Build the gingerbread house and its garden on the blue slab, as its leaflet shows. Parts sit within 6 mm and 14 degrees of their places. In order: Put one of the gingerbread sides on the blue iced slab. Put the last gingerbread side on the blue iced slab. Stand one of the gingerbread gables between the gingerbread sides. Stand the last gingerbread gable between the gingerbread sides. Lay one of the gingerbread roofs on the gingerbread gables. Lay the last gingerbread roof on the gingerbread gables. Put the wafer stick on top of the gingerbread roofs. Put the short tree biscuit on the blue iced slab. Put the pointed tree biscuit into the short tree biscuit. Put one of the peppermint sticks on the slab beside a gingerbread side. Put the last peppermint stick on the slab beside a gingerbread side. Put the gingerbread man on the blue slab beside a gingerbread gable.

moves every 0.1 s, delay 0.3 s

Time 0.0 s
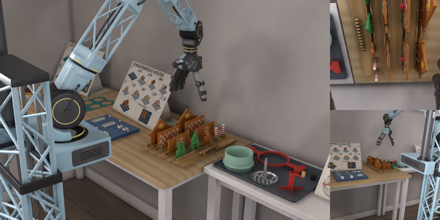C520 R528649728500600500438500579152t500408676i530590678m500590678r470590678e482521639

hold
R499504499t500503500i500497500m500497500r500497500
R496510497500499500500t500507500i500493500m500493500r500493500
R494515495501498501500t500510500i500490500m500490500r500490500
R494518493501498501500t500510499i500490499m500490499r500490499
R494519493501498501500t500509499i500490499m500490499r500490499
R493520494501498500500t500507500i500490500m500490500r500490500
R493520494501498500500t500507500i500490500m500490500r500490500
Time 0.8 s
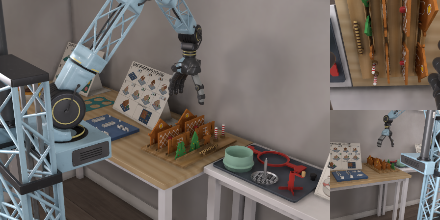C520 R526654727499600501437499577141t500416677i530581679m500581679r470581679e482522639

R493520494501498501500t500507500i500489500m500489500r500489500
R494519493501498501500t500507500i500489500m500489500r500489500
R494519494t500508499i500489500m500489500r500489500
R493519494500498500500t500508499i500489500m500489500r500489500
R493520494500498501500t500509499i500489500m500489500r500489500
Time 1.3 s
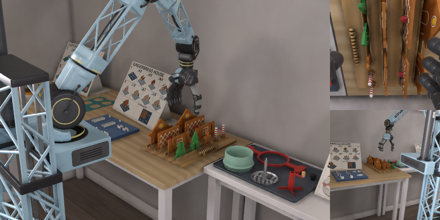C520 R523664723498600502434497575114t500428676i530565678m500565678r470565678e485523639

R494520494501498501500t500509500i500488500m500488500r500488500
R494520493501498501500t500510500i500488500m500488500r500488500
R494519493501498500500t500511500i500488500m500488500r500488500
R493519494501498500500t500510500i500489500m500489500r500489500
R493518494501498501500t500510500i500489500m500489500r500489500
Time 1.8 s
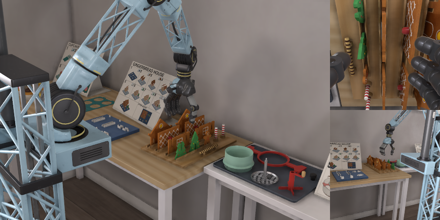C520 R520675720497600503432495573085t500439676i530547678m500547678r470547678e488526640

R494517495501498501500t500511500i500488500m500488500r500488500
R496512496t500512500i500488500m500488500r500488500
Rt500512500i500495500m500495500r500495500
Rt500512500i500495500m500495500r500495500
Rt500512500i500497500m500497500r500497500
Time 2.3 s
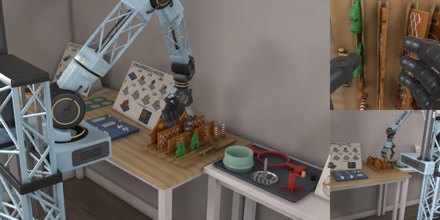C520 R516685717495600504429494570053t500454676i530530678m500530678r470530678e491529641

Rt500512500i500497500m500497500r500497500
Rt500502500i500498500m500498500r500498500
Rt500508498i500494499m500494499r500494499
R500503499t500502500i500499500m500499500r500499500
R501511499t500502500
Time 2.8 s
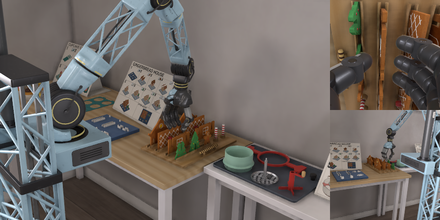C520 R516685717495600504429494570029t500471676i530523678m500523678r470523678e492529642

R501518499t500507498i500498499m500498499r500498499
R501523499t500501500i500502500m500502500r500502500
R500524499
R500522499t500499502
R500516500
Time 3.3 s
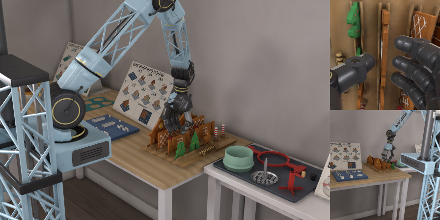C520 R516690717495600504429494570021t500476675i530520677m500520677r470520677e493532643

hold
R500501500
hold
hold
R500500500t500504499i500498500m500498500r500498500
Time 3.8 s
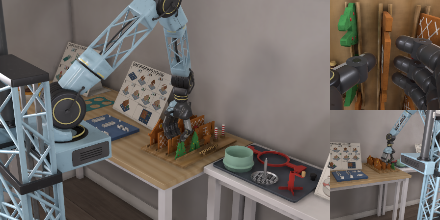C520 R516699716495600504429494570024t500475676i530523678m500523678r470523678e497537647

Rt500506499i500496500m500496500r500496500
hold
Rt500505500i500496500m500496500r500496500
Rt500505500i500496500m500496500r500496500
Rt500504500i500496500m500496500r500496500
Rt500505500i500496500m500496500r500496500
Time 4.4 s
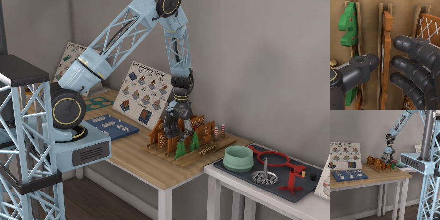C520 R516699716495600504429494570016t500480676i530519678m500519678r470519678e497537647

Rt500505500i500496500m500496500r500496500
Ri500496500m500496500r500496500
Rt500502499i500499500m500499500r500499500
Rt500511495i500495498m500495498r500495498
Rt500520490i500491496m500491496r500491496
R500498500t500524488i500488495m500488495r500488495
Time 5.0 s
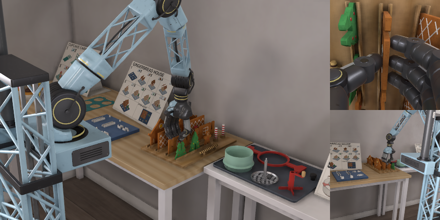C520 R516699716495600504429494570005t500486676i530514678m500514678r470514678e497537647

R500490500t500522488r500488495
R500481500t500522488i500488495m500487495r500487495
R500470500
R499461500t500522489
R500452500
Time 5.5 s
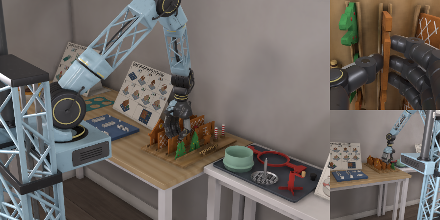C520 R516697716495600504429494570002t500488675i530513678m500513678r470513678e496536647

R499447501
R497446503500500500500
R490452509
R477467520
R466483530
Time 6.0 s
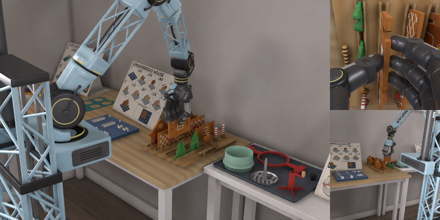C520 R516676716496600505429494570002t500488675i530513678m500513678r470513678e487525637

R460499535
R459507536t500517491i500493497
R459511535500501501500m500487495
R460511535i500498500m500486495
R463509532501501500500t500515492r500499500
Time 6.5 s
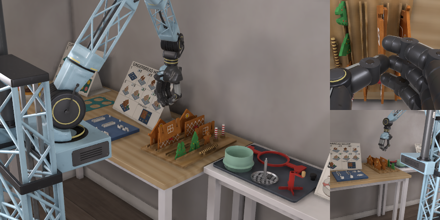C520 R503661728496600504429494570000t500496672i530503673m500513677r470503674e477518640

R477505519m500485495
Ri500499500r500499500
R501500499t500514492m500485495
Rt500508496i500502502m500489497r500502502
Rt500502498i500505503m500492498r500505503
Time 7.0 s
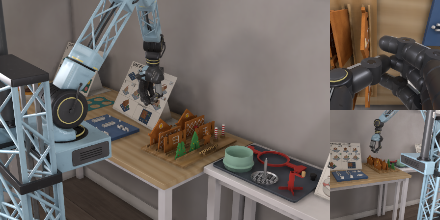C520 R484666744496600504430494571000t500497672i530500673m500514678r470500673e473522653

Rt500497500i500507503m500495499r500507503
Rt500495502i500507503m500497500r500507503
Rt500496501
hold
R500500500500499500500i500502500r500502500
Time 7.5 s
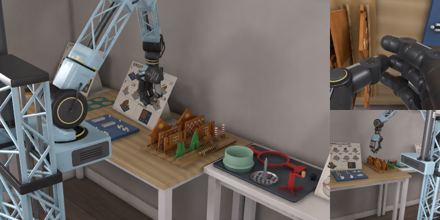C520 R484666744496600505430493571000t500494673i530504675m500513678r470504675e474522653

R502500498500496500500t500492501i500508501m500505500r500508501
R505502496500493500500t500482501i500517501m500512500r500516501
R508504494501488499500t500477501i500518501m500518500r500518501
R509505493501485499500i500515500m500515500r500515500
R511506491501483500500
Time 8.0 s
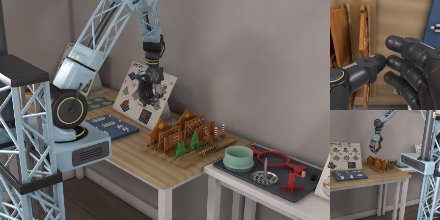C520 R485666744496600505428493569000t500489675i530510677m500513678r470511677e474522653

R512506491502482500500t500496500
R512506491502481499500
R511506491501481499500m500500499
R511507491501481499500
R512507491502482499500
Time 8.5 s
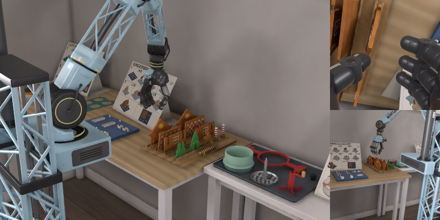C520 R490669740495600506412493547041t500467676i530530678m500531678r470530678e480524649

R512506490502482499500
R511506490501482499500
R511507491501481500500
R512507491501481500500
R512506491501482499500
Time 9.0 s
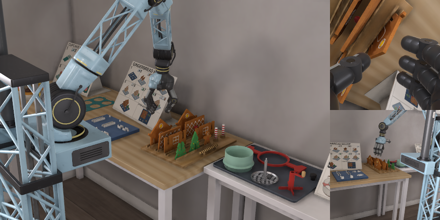C520 R496672735495600507401494514041t500467676i530530678m500531678r470530678e488527643

R512506491501482499500
R511506491502481499500
R512507490502482499500
R511507491501482499500
R511507492501482500500
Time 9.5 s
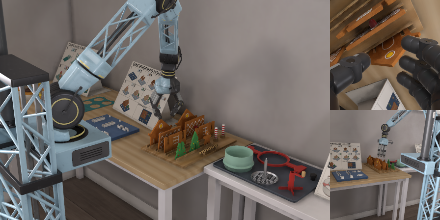C520 R502676730494600507402495480041t500467676i530530678m500531678r470530678e496532638

R511508492501483500500
R511509491501483499500
R509511492501484499500
R508512494501486499500
R507514495501490500500
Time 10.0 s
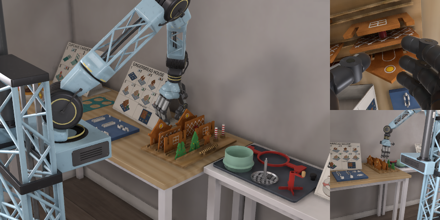C520 R508679726492599507414497448041t500467676i530530678m500531678r470530678e504537631

R504512497501494500500
R501507499
hold
hold
hold
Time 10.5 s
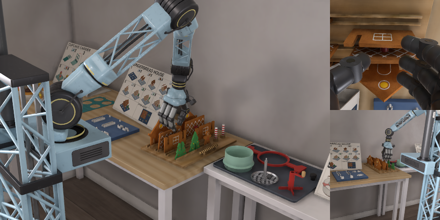C520 R512686723491599507428499431041t500467676i530530678m500531678r470530678e510544628

Rt500499501i500502501m500501501r500502501
Rt500489504i500516503m500511504r500516503
Rt500468506i500543504m500531505r500543504
Rt500455503i500573489m500543502r500573489
Rt500453497i500574477m500542498r500574477
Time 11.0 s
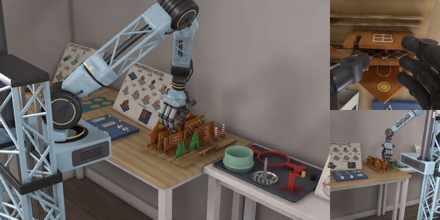C520 R512686723492599507428499431043t500466676i530532679m500532678r470532679e510544628

Rt500469495m500531495
Rt500483495i500520487m500517496r500520487
Rt500490496i500508493r500508493
Rt500495498
R501502500
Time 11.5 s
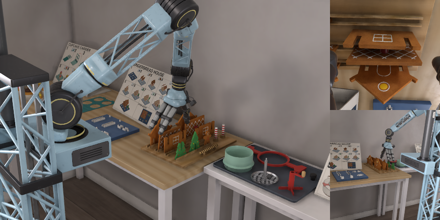C520 R512686723491599507428499431149t500414679i530619662m500586680r470619662e510544628

R504509500502500502500
R505516501503500503500
R504522501
R502523501
R500521501
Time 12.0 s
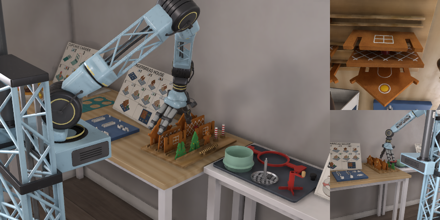C520 R513689723490599509428499430152t500408676i530624657m500590678r470624657e512545628

R501516499
R500508500
R499503500
hold
hold
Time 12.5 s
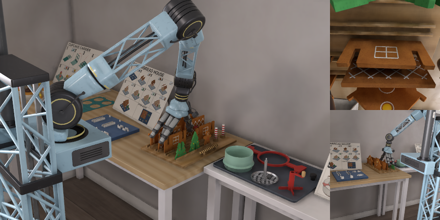C520 R514699723489599510428499430152t500408676i530624657m500590678r470624657e516552630

Rt500502500m500498500
Rt500505500m500496500
Rm500496500
Rt500504499m500496499
Rt500504499m500496499
Rt500504500m500496500
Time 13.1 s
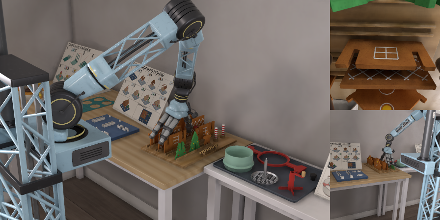C520 R514699723489599510428499431152t500411676i530624657m500586679r470624657e516553631

Rt500504500m500495500
Rt500503500m500495500
Rt500503500m500495500
Rt500499500m500498500
Rt500505502i500497503m500489503r500497503
Rt500512504i500493506m500479504r500493506
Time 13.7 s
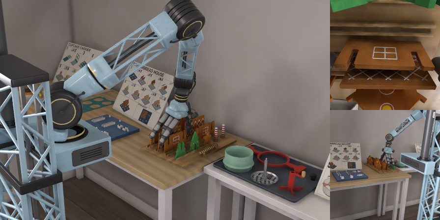C520 R514699723489599510428499431138t500418676i530624657m500579678r470624657e516553631

R500497500t500516504m500475504
R500491500i500492506m500476503r500492506
R500482500t500517502i500492506m500475502r500492506
R500470499i500492506r500492506
R500459500i500492505r500492505
R500451500t500515503i500492505r500492505e488479480
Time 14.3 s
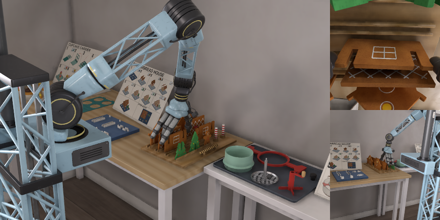C520 R514698723489599510428499431135t500418677i530617663m500576679r470617663e516552630

R499446501i500493504m500474503r500492505
R496445504i500492504r500492504
R488451510
R474468521i500494503r500496502
R463486531i500494503r500495502
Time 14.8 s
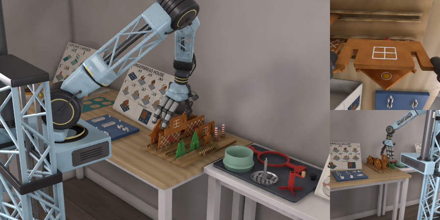C520 R514676723489599510428499431134t500419676i530605671m500577678r470605672e509541622

R458501536
R457508536
R457510535
R457510535
R457510535
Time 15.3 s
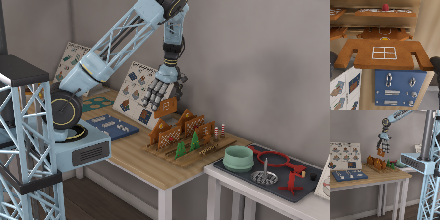C520 R499662735489599510428499431134t500419676i530596676m500576679r470596676e502534628

R457510535500501500500
R457510535
R457510535
R457511534
R457510535
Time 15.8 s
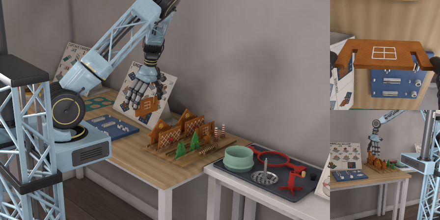C520 R477668753489599509428498431134t500419676i530595677m500576679r470595676e496538650

R457510535
R457510535
R457510535
R458510535
R457510535501501500500e477518535
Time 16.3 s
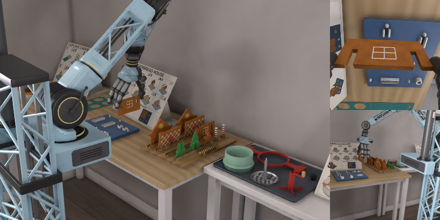C520 R454673772489599509427498431134t500419676i530595677m500576679r470595676e488544671

R457510534e476519534
R458510534e474520534
R459511534e473521533
R461513532e473522531
R467515526e476521526
